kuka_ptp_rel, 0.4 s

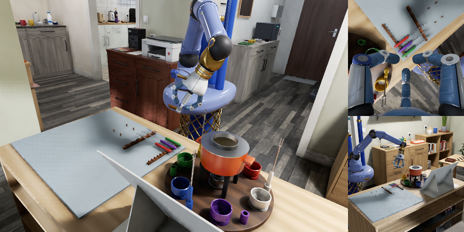R joints -42 37 2 78 -27 78 -152, 490 267 210, 16 -43 -89, -91 -40 4, 28, tips 0 -22 133, 19 11 133, -19 11 132. Torso joints 462. Base. Camera 1094 692 531, -72 -54 -44, -62 79 6

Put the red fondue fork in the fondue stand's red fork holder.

PTP_REL {A1 11.12, A2 2.99, A3 2.08, A4 1.06, A5 10.74, A6 -4.97, A7 -3.21}
